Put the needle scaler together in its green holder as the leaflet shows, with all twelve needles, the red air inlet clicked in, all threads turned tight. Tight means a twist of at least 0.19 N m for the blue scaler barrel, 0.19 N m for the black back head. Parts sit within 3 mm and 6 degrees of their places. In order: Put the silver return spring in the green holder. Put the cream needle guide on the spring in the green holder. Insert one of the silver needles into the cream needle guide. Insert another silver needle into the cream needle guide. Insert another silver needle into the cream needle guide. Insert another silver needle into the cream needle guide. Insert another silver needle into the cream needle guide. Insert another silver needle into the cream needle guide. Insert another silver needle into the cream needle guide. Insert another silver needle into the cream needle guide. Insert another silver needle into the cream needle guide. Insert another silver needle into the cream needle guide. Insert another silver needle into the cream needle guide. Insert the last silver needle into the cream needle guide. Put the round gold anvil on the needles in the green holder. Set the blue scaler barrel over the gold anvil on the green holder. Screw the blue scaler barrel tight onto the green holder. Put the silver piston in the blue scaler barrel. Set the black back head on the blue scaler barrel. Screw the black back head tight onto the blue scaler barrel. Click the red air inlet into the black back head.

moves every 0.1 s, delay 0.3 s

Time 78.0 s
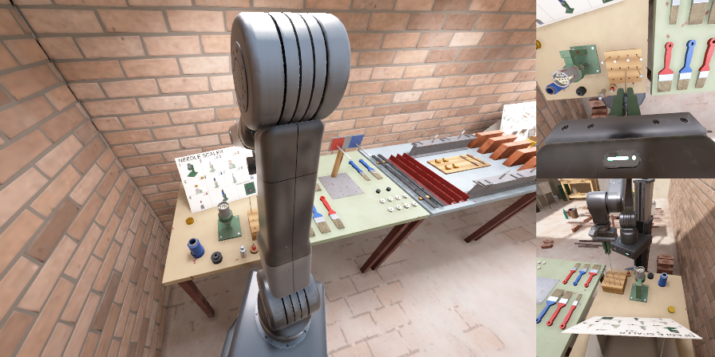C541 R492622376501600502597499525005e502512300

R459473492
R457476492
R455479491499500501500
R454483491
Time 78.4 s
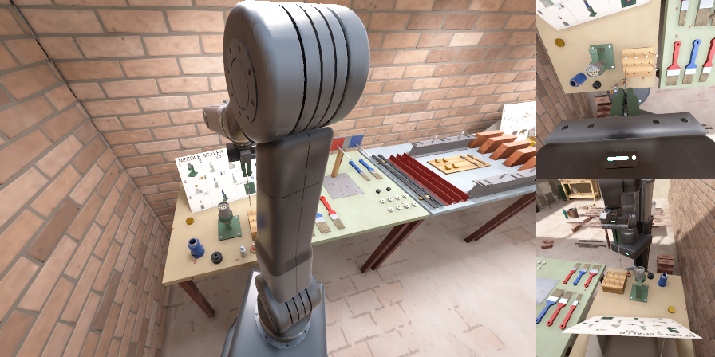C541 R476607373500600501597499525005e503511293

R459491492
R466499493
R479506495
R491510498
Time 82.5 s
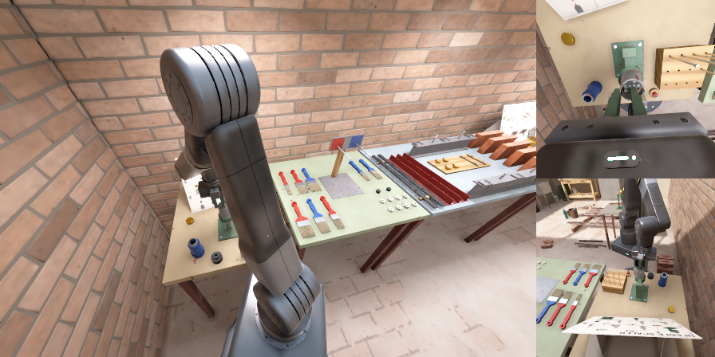C541 R448645367500600500597500525018e480519312

R509482501
R522480504
R535483507501500500500
R544488508
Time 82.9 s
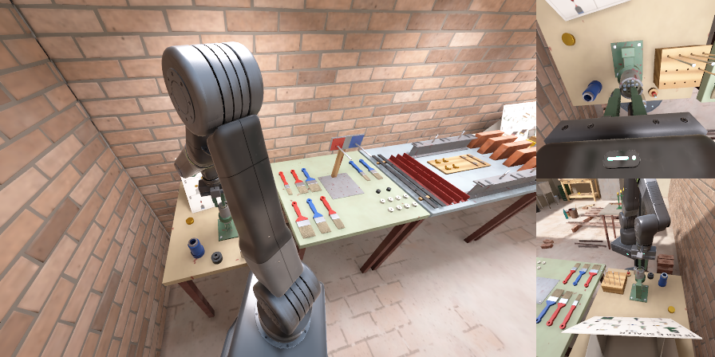C542 R449642368500600500597500525018e481519311

R548493509
R549498509
R549501509501500499500
R550504509
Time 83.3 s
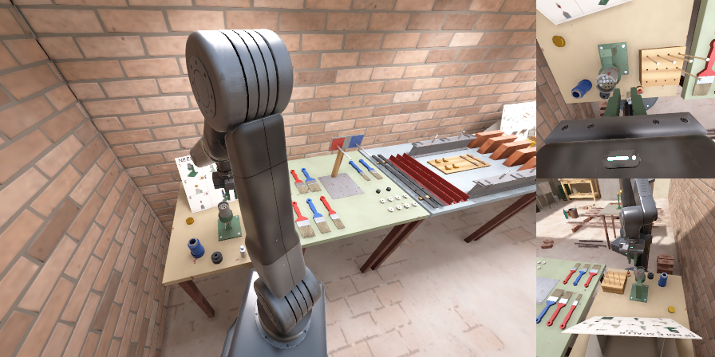C541 R465636371500600500597500524018e490516307

R550507510
R548512510501500499500
R545516509
R535519506
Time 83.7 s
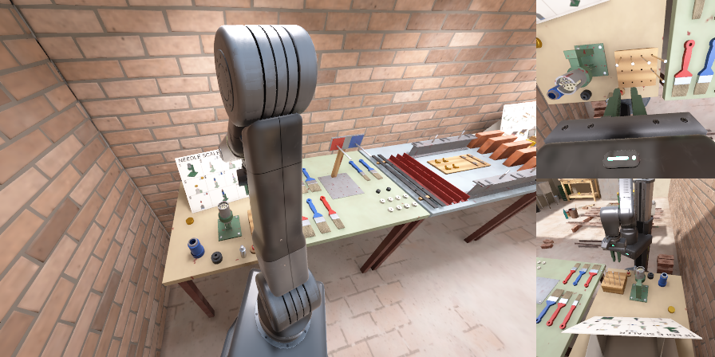C541 R486637375500600501597500524018e497515308

R523521504
R511521502
R504517500
R500509499
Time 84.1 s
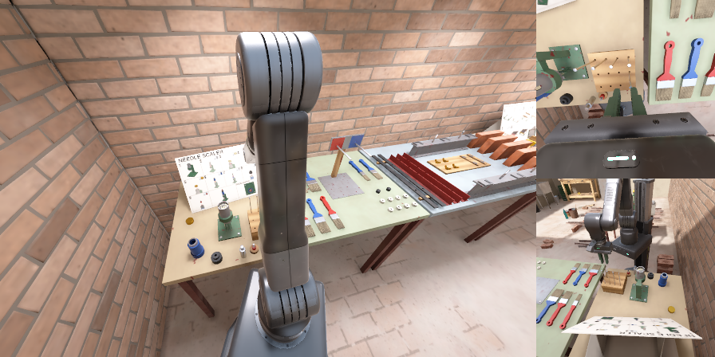C542 R503644379500600502597499524018e501516315

R500503499
hold
R500499499500500500482
R500499499
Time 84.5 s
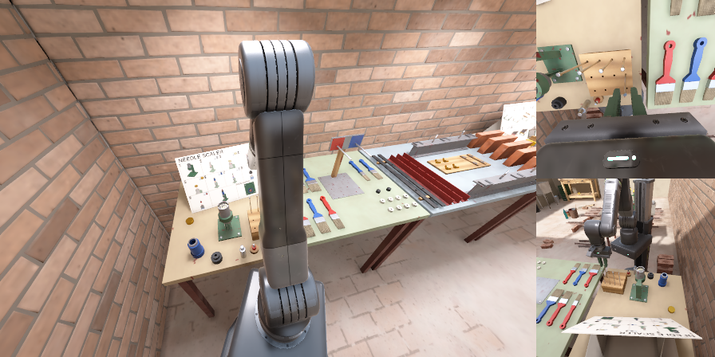C542 R505650379501600502597499525018e500519321

hold
hold
hold
hold
R500484500
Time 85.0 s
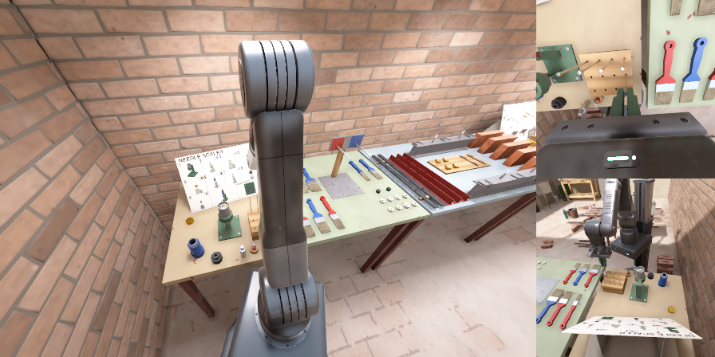C542 R505650379501600502597499525005e500519321

R500468500
R501459499
R500457499
R492459497
R483462496
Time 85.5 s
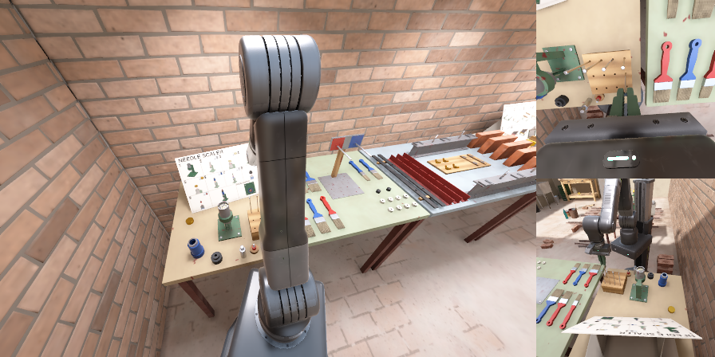C542 R505644379501600502597499525005e501517316

R472464494499500500500
R463465492
R458467491
R456469490
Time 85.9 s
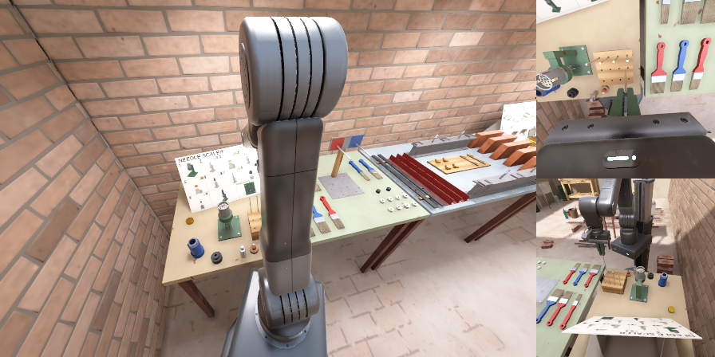C541 R501626378501600502597498525005e503513302

R455472490499500501500
R453474490
R451476490
R451479490499500501500
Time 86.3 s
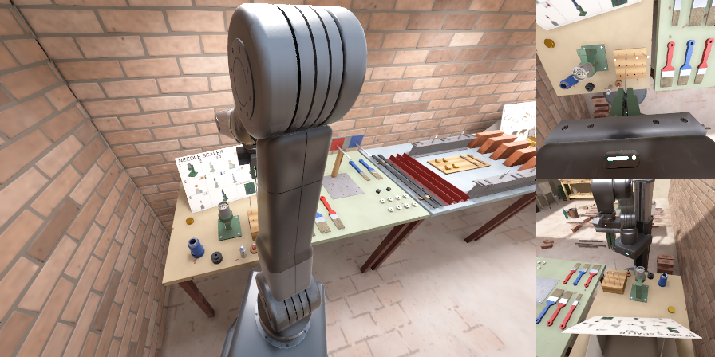C541 R484611375501600501597498525005e503511294

R455487491
R461495492
R474503495
R488508497
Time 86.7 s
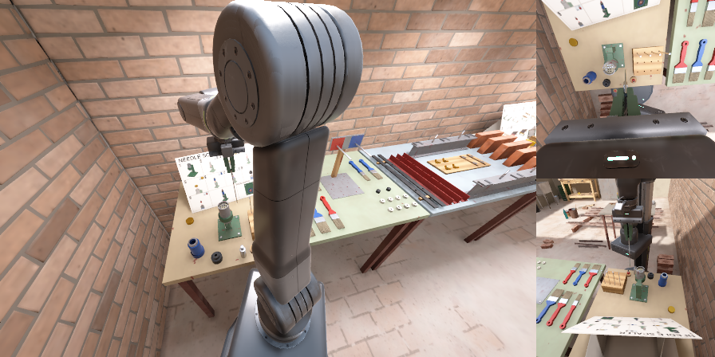C541 R463600370501600500597499525005e501511292

R497508499
R499504500
hold
hold
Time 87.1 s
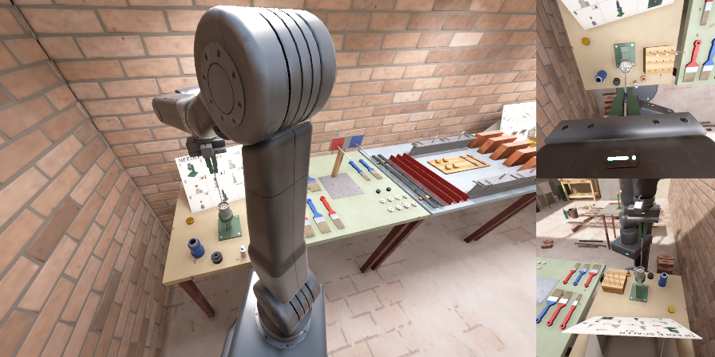C541 R451601368501600500597500525005e498512294

hold
R501501499
R501503499
R501505500
R501505500
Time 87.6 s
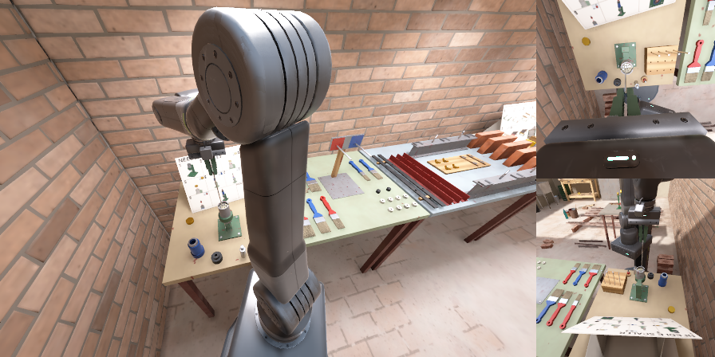C541 R450602368500600500597500525005e497512295

R501505500
R501505499
R501505499
R501505500
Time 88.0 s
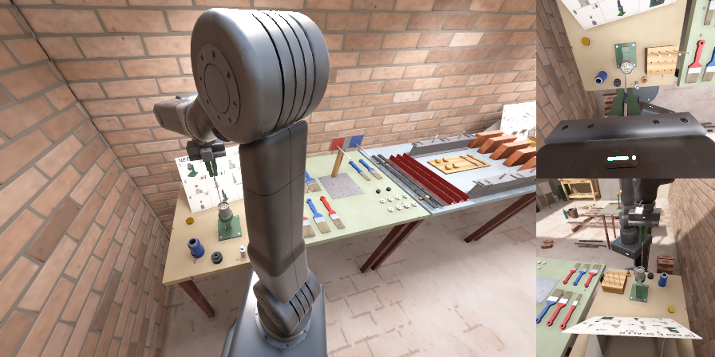C541 R450604368500600500597500525005e496512295

R501503500
hold
hold
R501511499
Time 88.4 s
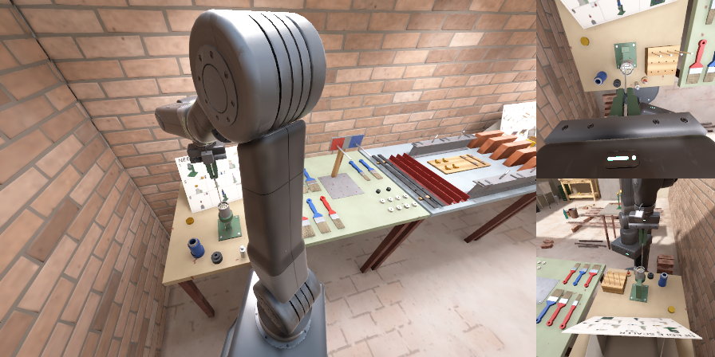C541 R450606368500600500597500525005e496512296

R501524499
R501535500
R501541500
R501545500
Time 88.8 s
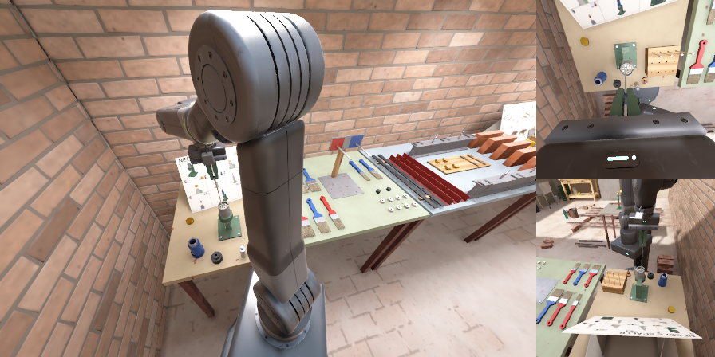C541 R450608368500600500597500525005e495513297

R500545499
R501542499
R501537499
R501528499
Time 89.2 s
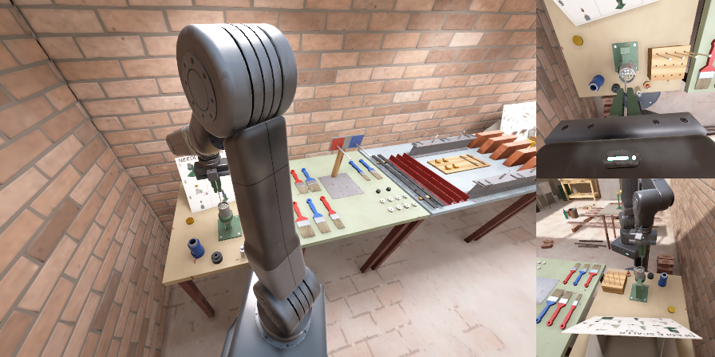C541 R450626368500600499597500525005e489515303

R501519499500500500513
R501509499
R501502500
hold
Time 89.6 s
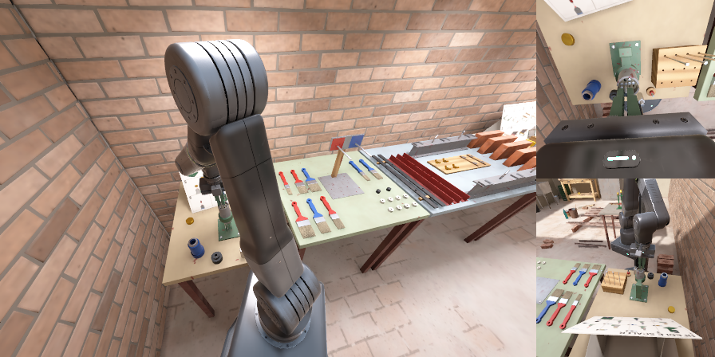C542 R450643368500600500597500525005e482518311

hold
hold
hold
hold
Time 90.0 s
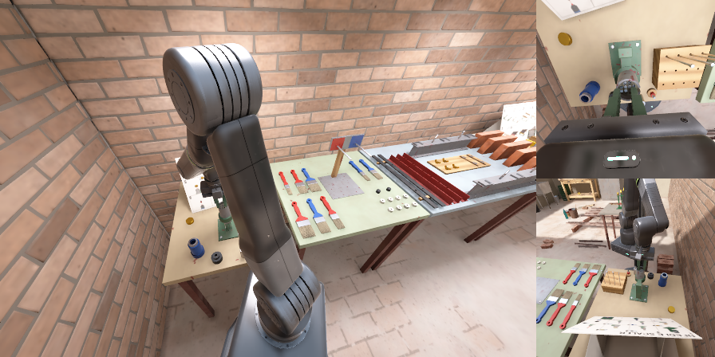C541 R450645368501600499597500525018e480519312

R501498500
R503489501
R506480502
R516478507501500500500
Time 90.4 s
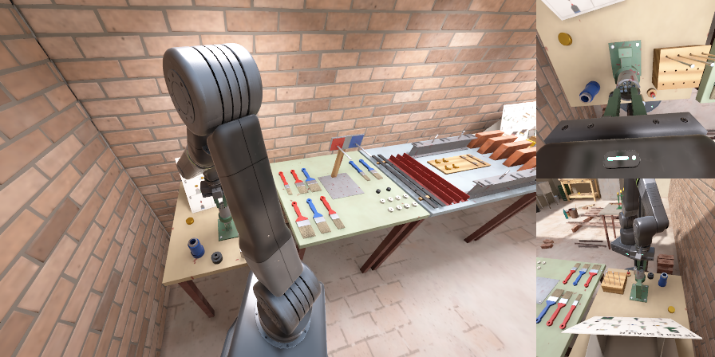C541 R450645368500600499597500525018e480519312

R526483514
R535491520501500500500
R540499522
R540508522501500499500
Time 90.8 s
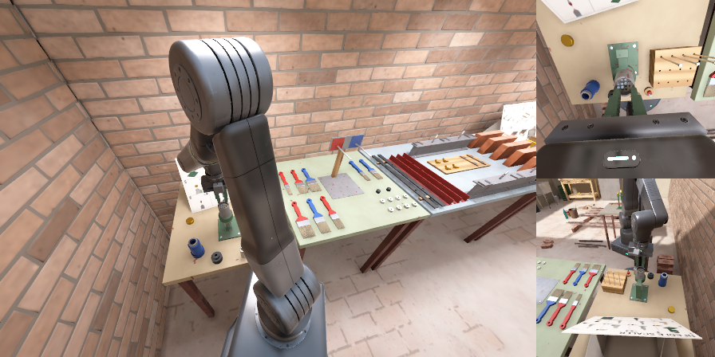C541 R453638370500600500597500525018e485517309

R537516520
R527523515
R517525509501500500500
R508522503
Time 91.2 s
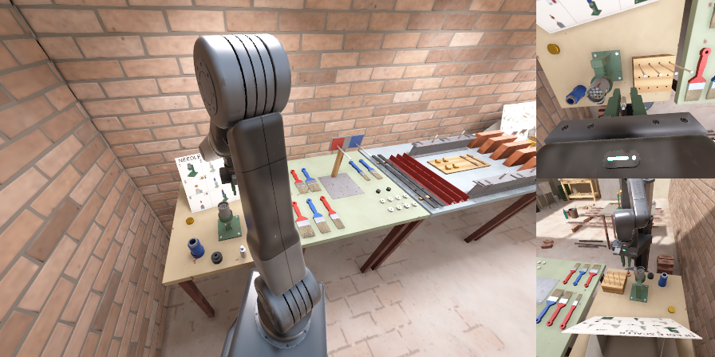C541 R469638379500600501597499525018e490517313

R503517500
R501509499
hold
hold
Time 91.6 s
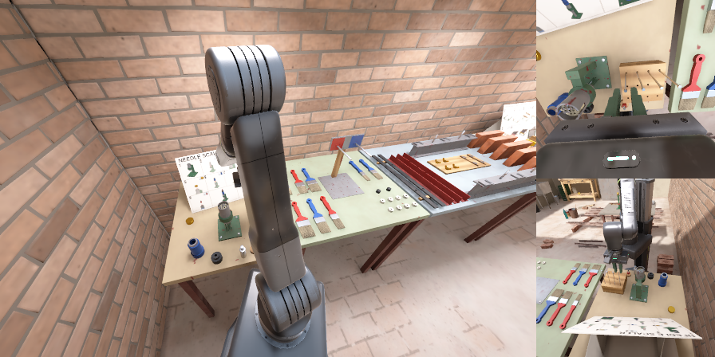C542 R477648383501600502597499525018e489520322

R500499499500500500482
hold
hold
hold
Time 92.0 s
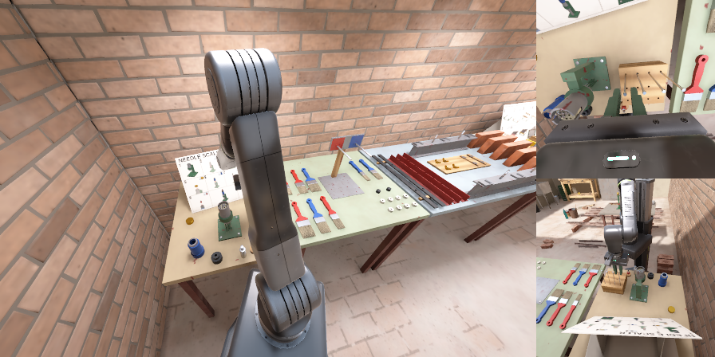C542 R478650384501600502597499525018e488521324

hold
hold
hold
hold
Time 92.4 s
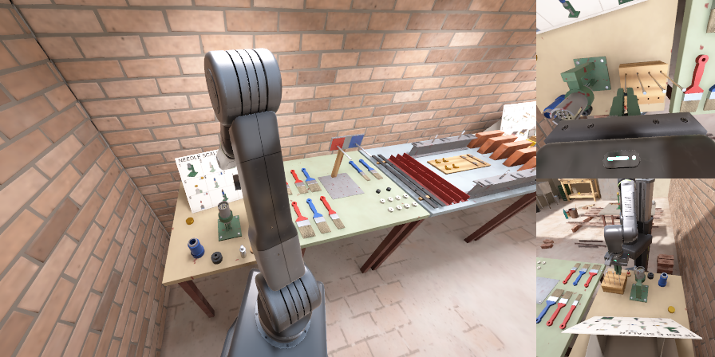C542 R478650384501600502597499525005e488521324

R501486500
R501472500
R501461499
R500456499
R496456497
R492458494499500500500
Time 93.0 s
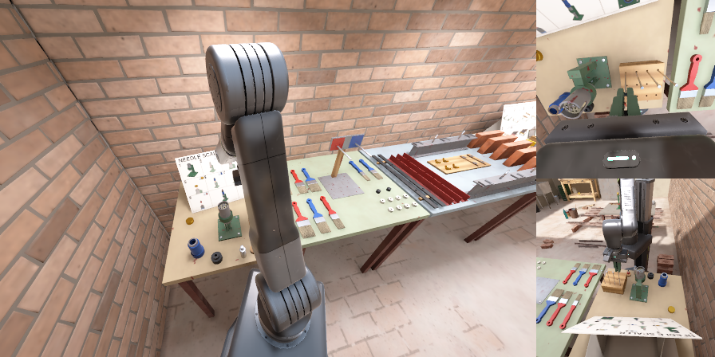C542 R478643384501600502597499525005e490519320

R485458490
R480459487
R476460484499500501500
R474462483
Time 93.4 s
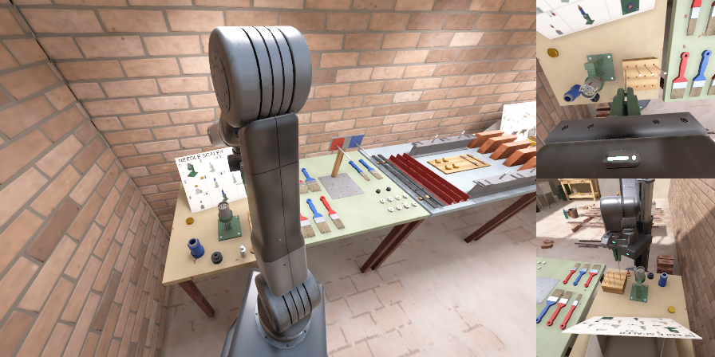C542 R475623382501600501597499525005e495515308

R472465482
R471470482
R474480484499500501500
R479491487
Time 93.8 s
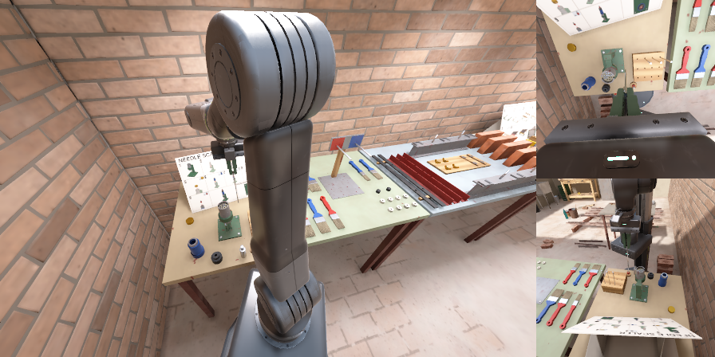C541 R464606375500600501597500525005e498512298

R487502492
R494508496
R499507498
R500503499
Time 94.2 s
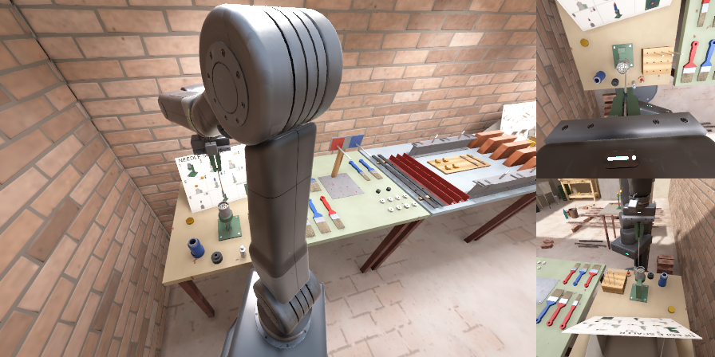C541 R453599369500600500597500524005e499512294

hold
hold
hold
R502501500
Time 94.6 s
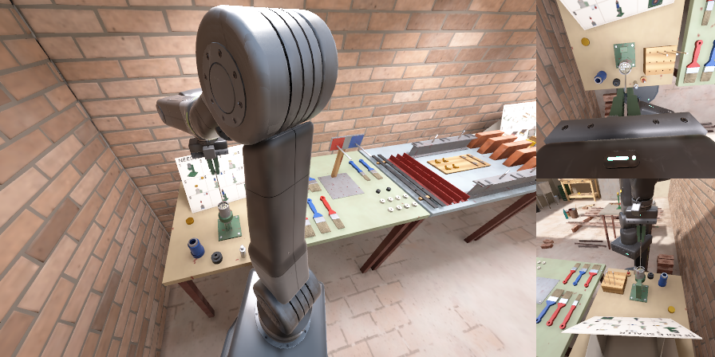C541 R452602368499600500597501525005e498512294

R502504500
R501505499
R501505499
R502505499
R502505500
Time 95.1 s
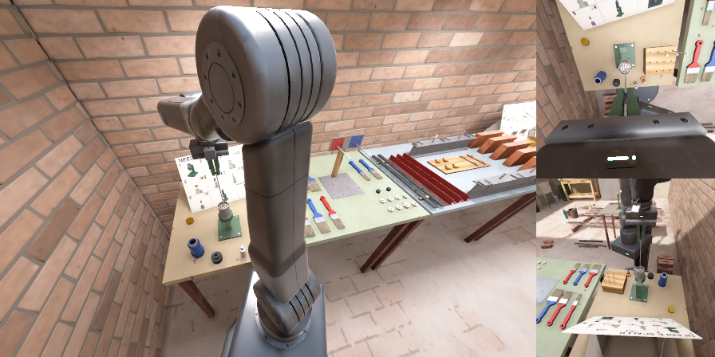C541 R452603368499600500597501524005e498512294

R501505500
R500505500
R501503499
R501501499
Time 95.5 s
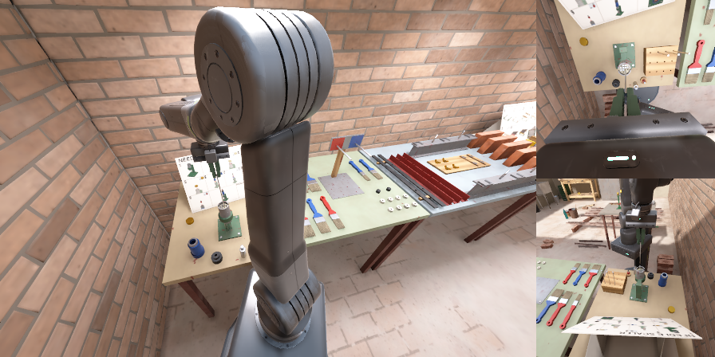C541 R452605368499600500597501524005e497512295

hold
hold
R501511500
R501524500
R500534500
